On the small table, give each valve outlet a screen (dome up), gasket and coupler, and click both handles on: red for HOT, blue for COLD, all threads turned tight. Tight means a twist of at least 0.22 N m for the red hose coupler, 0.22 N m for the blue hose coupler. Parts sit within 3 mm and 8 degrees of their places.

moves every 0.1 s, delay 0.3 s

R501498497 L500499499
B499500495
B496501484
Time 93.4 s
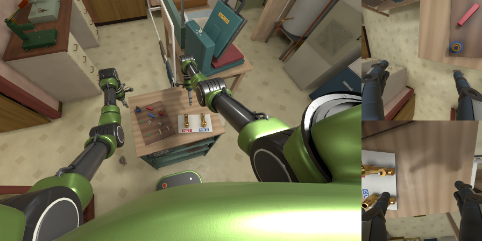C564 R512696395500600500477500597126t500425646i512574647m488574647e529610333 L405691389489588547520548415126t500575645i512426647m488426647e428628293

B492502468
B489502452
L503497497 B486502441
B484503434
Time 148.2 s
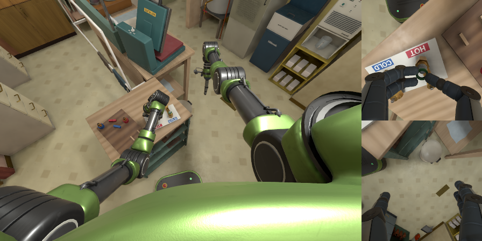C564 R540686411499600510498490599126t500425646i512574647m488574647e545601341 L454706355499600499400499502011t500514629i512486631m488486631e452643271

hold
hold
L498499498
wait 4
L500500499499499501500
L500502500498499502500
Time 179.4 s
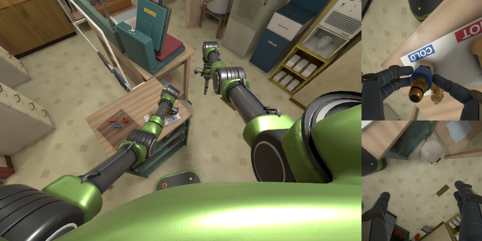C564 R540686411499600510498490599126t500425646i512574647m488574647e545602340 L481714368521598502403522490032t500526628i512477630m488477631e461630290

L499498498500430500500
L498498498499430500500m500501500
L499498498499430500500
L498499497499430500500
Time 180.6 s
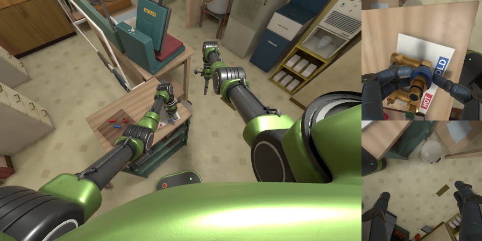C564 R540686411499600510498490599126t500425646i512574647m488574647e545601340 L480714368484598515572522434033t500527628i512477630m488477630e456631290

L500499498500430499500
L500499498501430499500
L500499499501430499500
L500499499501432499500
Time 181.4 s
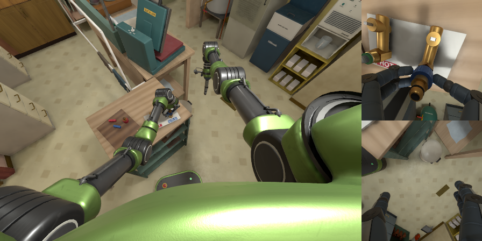C564 R540686411499600510498490599126t500425646i512574647m488574647e545601341 L480713368484598485569521569033t500527628i512477630m488477630e455637281

hold
L500499498500498500500
Lt500499500
hold
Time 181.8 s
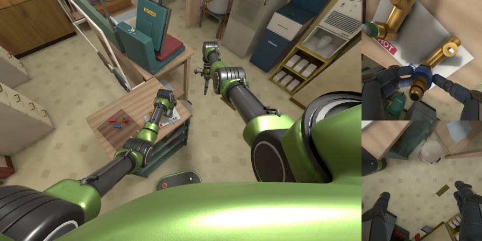C564 R540686411499600510498490599126t500425646i512574647m488574647e545601341 L480714368491598481541521589033t500527628i512477630m488477630e455638280

Lt500501501i500504500m500504500
L499499499500501500500i500505500
L499499499500503500500m500501500
L499500499500504500500t500496499i500501499m500501499
L499500499500504500500t500491497i500504498m500504498
L499500499500505500500t500488494i500507496m500507497
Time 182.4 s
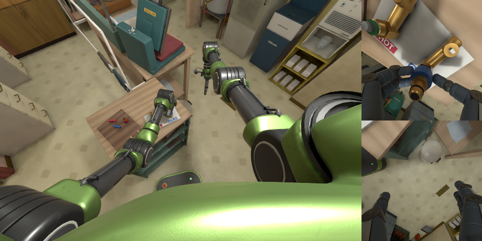C564 R540686411499600510498490599126t500425646i512574647m488574647e545601341 L480713368491598481541521589032t500527629i512479631m488479631e455638280

L499500499500506500500t500489495
L499499498500509500500t500489495i500509496m500509497
L499499498500514500500t500490496
L499499498500523499500
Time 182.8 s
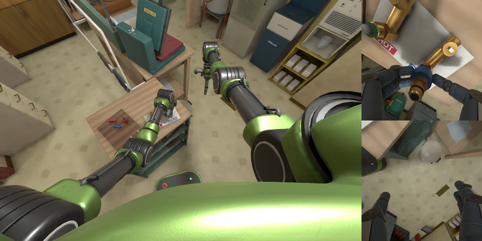C564 R540686411499600510498490599126t500425646i512574647m488574647e545601341 L480714368490598482545521587029t500524628i512479630m488479630e455638280

L499499498500534499500m500508497
L499499498500547500500
L500499498500558500500
L500499498500565500500
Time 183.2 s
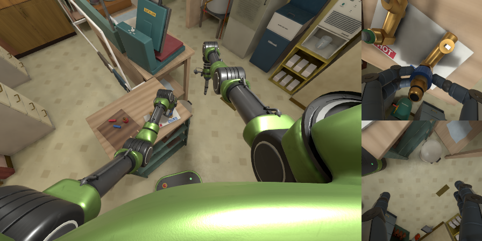C564 R540686411499600510498490599126t500425646i512574647m488574647e545601340 L480714368487598484560521578028t500524628i512479630m488480630e455637281

L500499498500568499500
L500499498500570499500
L500499498499570499500
L500499498499570499500
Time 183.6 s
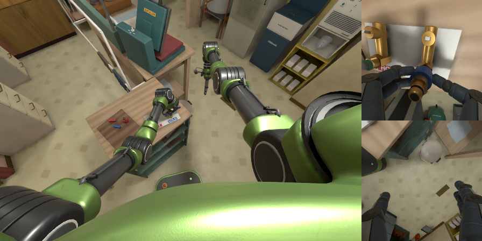C564 R540686411499600510498490599126t500425646i512574647m488574647e545601340 L480714368479598494593522529028t500524628i512479630m488480630e455635284

L499499497499570499500
L499499497500570499500
L499499497500570500500
L499499497500570500500
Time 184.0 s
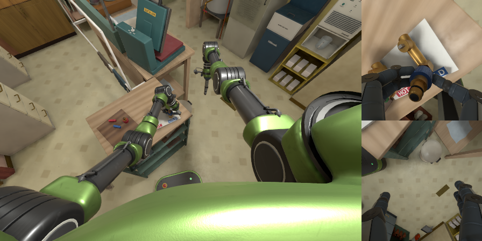C564 R540686411499600510498490599126t500425646i512574647m488574647e545602340 L480714368481598510587522456028t500524628i512479630m488480630e456631289

L499499497499570500500
L499499497499569500500
L499499497499569500500
L499499497500570500500
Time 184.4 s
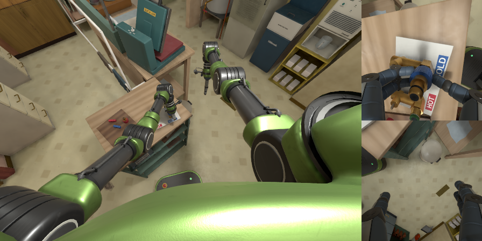C564 R540686411499600510498490599126t500425646i512574647m488574647e544602340 L480714368493598521533522408028t500524628i512479630m488480630e458627293

L499499497500570500500
L498499497500570500500
L498499498500570501500
L498499498500570501500
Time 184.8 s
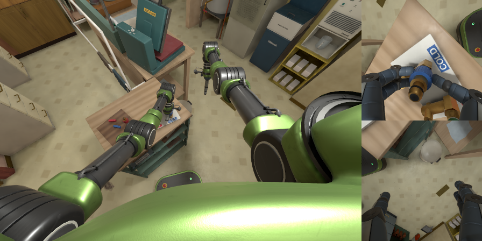C564 R540686411499600510498490599126t500425646i512574647m488574647e544602340 L480714369509598519460521411028t500524628i512479630m488480630e460626294

L498499498500570501500
L498499498500570500500
L498499498501570500500
L499499498501570500500
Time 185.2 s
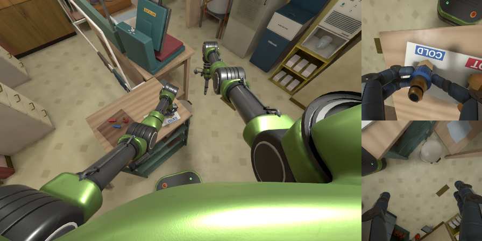C564 R540686411499600510498490599126t500425646i512574647m488574647e544602340 L481714368520598507410521463028t500524628i512479630m488479630e461629291

L499499498501570500500
L499499498501570500500
L499499498501570500500
L499499498501570499500
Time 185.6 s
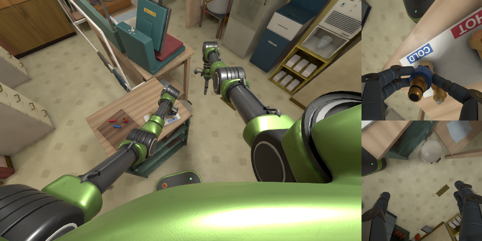C564 R540686411499600510498490599126t500425646i512574647m488574647e545601340 L481714368519598491409521536028t500524628i512479630m488479630e460633286

L499499499501568499500
L499499499501560499500
L499499499501549499500
L499499499501532499500
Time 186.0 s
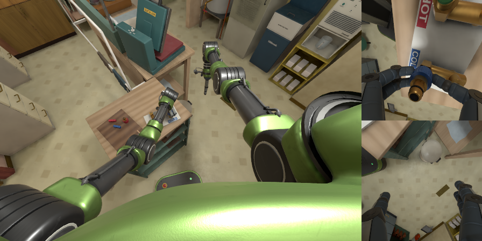C564 R540686411499600510498490599126t500425646i512574647m488574647e545602340 L480714367508598480459522589028t500524628i512479630m488480630e458636281

hold
hold
hold
hold
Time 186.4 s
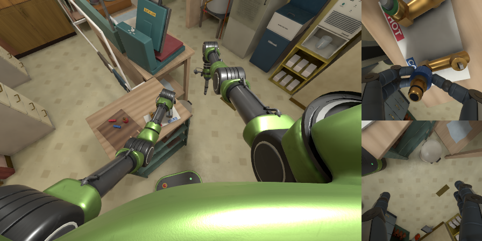C564 R540686411499600510498490599126t500425646i512574647m488574647e544602340 L480714368497598479508521597028t500524628i512479630m488479630e456637280

hold
L499499499500500500500
hold
hold
hold
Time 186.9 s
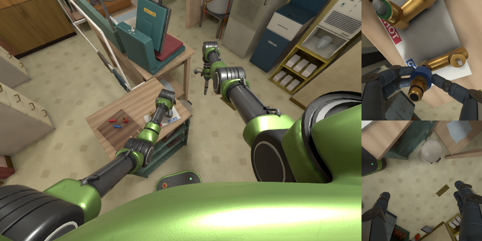C564 R540686411499600510498490599126t500425646i512574647m488574647e544601341 L480714368496598479511521597028t500524628i512479630m488479630e456638280

L499499498500498498500t500492497i500507497m500507497
L499499498500497498500t500497499i500503499m500503499
L499498498500495498500t500501500i500499500m500499500
L499499498500495498500t500502500i500498500m500498500
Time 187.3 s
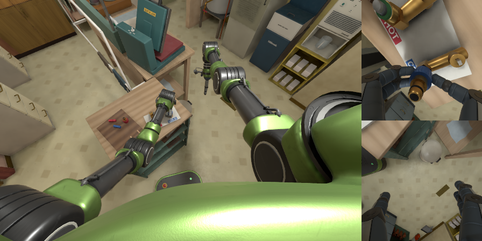C564 R540686411499600510498490599126t500425646i512574647m488574647e544601341 L480714368495598480511521597028t500524628i512479630m488479630e456638280

L499499499500495499500t500503500i500497500m500497500
L500499499500494499500
L500498499500491499500
L500498498500487499500t500499500
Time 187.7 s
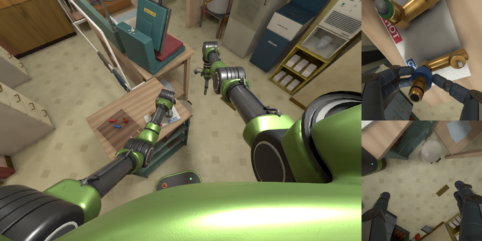C564 R540686411499600510498490599126t500425646i512574647m488574647e545601341 L480714368497598480507521598033t500527628i512478630m488477630e456638280

L500497498500477499500
L500497498500467499500i500498500m500498500
L500498499500453499500i500497500
L499498499500442500500
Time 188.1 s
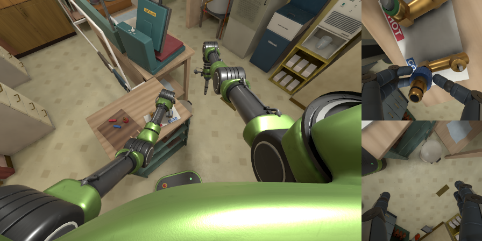C564 R540686411499600510498490599126t500425646i512574647m488574647e545601341 L480714368501598479494521598034t500527628i512476631m488476630e456638280

L499499499500435500500
L499499499500432501500
L499499499501430501500
L499499499501430501500
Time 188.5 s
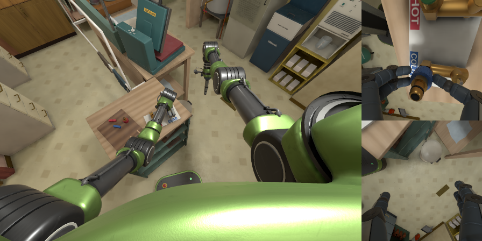C564 R540686411499600510498490599126t500425646i512574647m488574647e545601340 L480714367513598482443522579036t500527629i512473631m488474630e458636282

L499498500501430501500
L498499499500430501500
L498498499500430501500
L498499498499430500500
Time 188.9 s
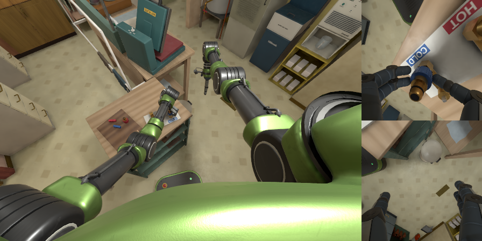C564 R540686411499600510498490599126t500425646i512574647m488574647e545601340 L481714368521598496404521518036t500527629i512473631m488474630e460633286

L498498498500430500500t500501501
L498498498500430500500
L498499498499431500500
L499498498499431500500
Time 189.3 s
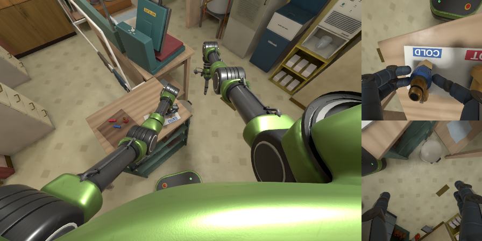C564 R540686411499600510498490599126t500425646i512574647m488574647e545601340 L481714368518598512419522446037t500527629i512473631m488474630e461628292

L499498498499431500500
L498499497499430500500m500499500
L498499498499430500500
L499499497499430500500
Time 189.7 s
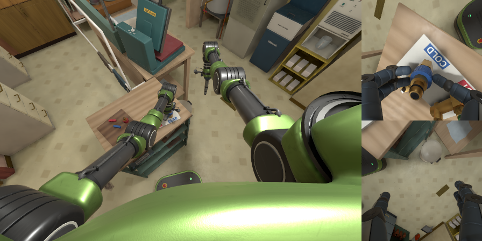C564 R540686411499600510498490599126t500425646i512574647m488574647e545602340 L481714368505598521478522405037t500528629i512473631m488474630e460626294

L499499497500430500500
L499499498500430500500
L499498498500430499500
L499499498500430499500
